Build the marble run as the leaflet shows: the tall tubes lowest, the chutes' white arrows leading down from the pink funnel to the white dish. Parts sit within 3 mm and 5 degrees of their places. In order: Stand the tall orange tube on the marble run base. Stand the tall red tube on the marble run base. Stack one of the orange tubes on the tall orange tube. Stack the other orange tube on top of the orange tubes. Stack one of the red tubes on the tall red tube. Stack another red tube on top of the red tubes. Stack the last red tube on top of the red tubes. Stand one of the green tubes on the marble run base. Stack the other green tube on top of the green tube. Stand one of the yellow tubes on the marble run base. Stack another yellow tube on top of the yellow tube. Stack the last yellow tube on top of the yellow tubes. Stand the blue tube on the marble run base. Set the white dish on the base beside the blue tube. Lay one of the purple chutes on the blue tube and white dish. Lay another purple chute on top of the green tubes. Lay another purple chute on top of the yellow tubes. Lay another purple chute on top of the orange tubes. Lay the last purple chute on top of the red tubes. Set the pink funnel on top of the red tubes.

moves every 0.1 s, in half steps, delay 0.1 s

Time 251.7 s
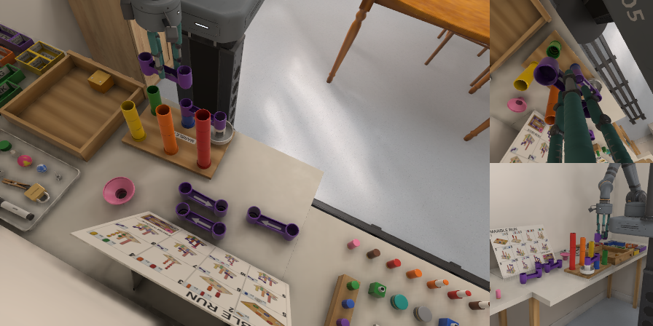C560 R463642402499600500537500593038e448516424

R498564500
R498532500
R500508500
hold
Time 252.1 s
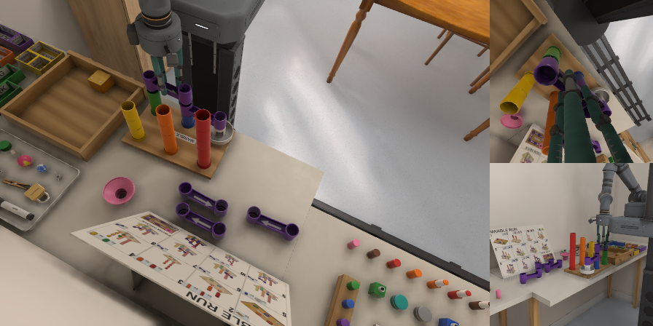C560 R462657402500600500539500592038e455525414

hold
hold
R500502500
R498506500e500508504
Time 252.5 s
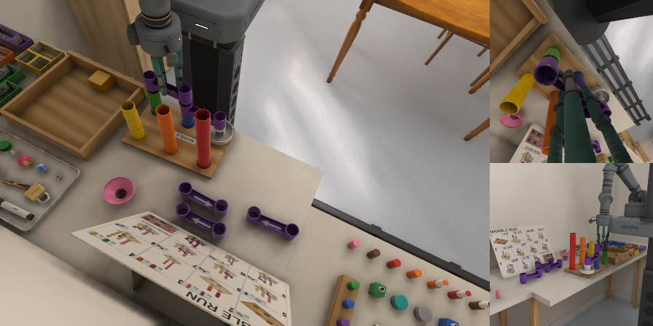C560 R462657402500600500539500592038e455526414

R498510500
R500510502
R500510500
R500512500
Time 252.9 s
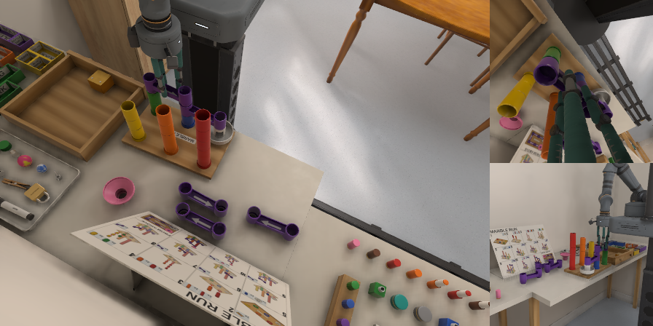C560 R462659402500600500539500592038e455527414

R500510500
R500504500
hold
hold
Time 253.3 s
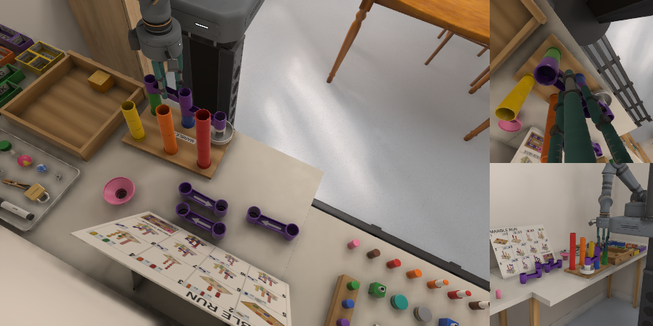C560 R462661402500600500539500592038e456529413

R500500500500500500518
hold
hold
hold
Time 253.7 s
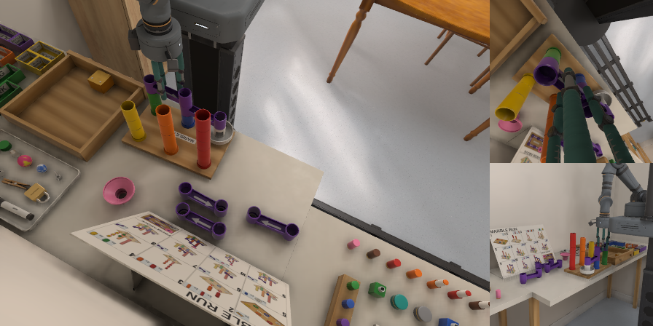C560 R462661402500600500539500592051e456529413

hold
hold
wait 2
R500472500
R500442498
